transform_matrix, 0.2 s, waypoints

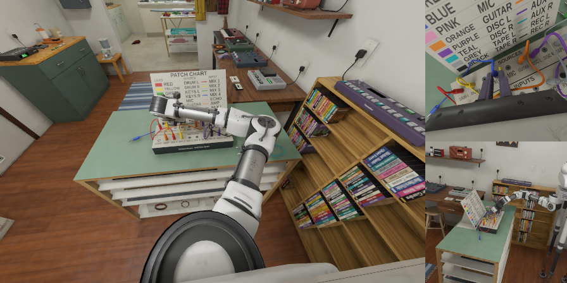R 829 88 882, 59 -16 -79, -26 -97 1, 13. Base. Camera 248 -10 1356, 66 -8 -75, -12 -99 0
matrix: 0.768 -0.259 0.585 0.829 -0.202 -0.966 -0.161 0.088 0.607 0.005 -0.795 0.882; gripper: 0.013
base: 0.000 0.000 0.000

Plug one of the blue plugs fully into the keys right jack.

matrix: 0.770 -0.250 0.587 0.829 -0.195 -0.968 -0.157 0.088 0.608 0.006 -0.794 0.883; gripper: 0.000
base: 0.000 0.000 -0.001
